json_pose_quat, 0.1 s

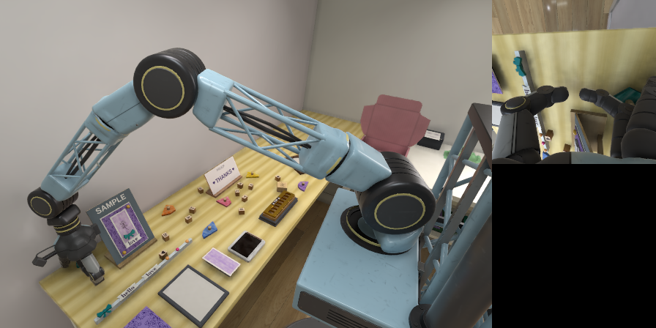R 745 311 33, -21 3 -98, 96 -17 -21, 17, tips 0 -21 158, 30 125 157, 0 19 160, -30 126 156. Camera 113 572 765, 39 -76 -52, -88 -47 3
{"arm": {"position": [0.745, 0.311, 0.033], "rotation": [0.078, -0.763, -0.638, 0.069], "gripper": 0.017, "thumb": [0.000, -0.021, 0.158], "index": [0.030, 0.125, 0.157], "middle": [0.000, 0.019, 0.160], "ring": [-0.030, 0.126, 0.156]}}

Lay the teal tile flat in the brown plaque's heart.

{"arm": {"position": [0.743, 0.314, 0.031], "rotation": [0.080, -0.763, -0.637, 0.070], "index": [0.030, 0.124, 0.157], "ring": [-0.030, 0.128, 0.154]}}
